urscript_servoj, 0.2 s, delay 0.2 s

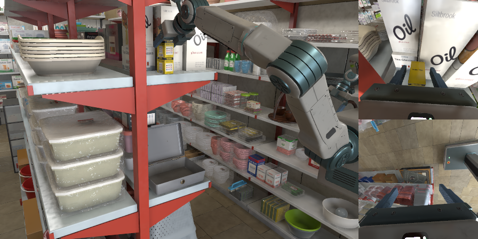R joints 11 113 122 125 -64 120, 443 -390 1312, 28 33 -90, -96 11 -26, 110. L joints 16 133 84 -43 48 -6, 531 578 1657, 88 0 -47, 0 -100 0, 62. Torso joints 844. Camera -362 1070 1682, 81 -51 -29, -53 -85 2
servoj([0.1971, 1.9712, 2.1244, 2.1869, -1.1183, 2.0949]) # right
rq_move(0) # right
servoj([0.2796, 2.3264, 1.4711, -0.7467, 0.8332, -0.1011]) # left
rq_move(111) # left
set_torso([0.844])

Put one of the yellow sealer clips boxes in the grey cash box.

servoj([0.1958, 1.9717, 2.1234, 2.1874, -1.1180, 2.0937]) # right
servoj([0.2672, 2.3336, 1.4642, -0.7344, 0.8285, -0.1076]) # left
rq_move(185) # left
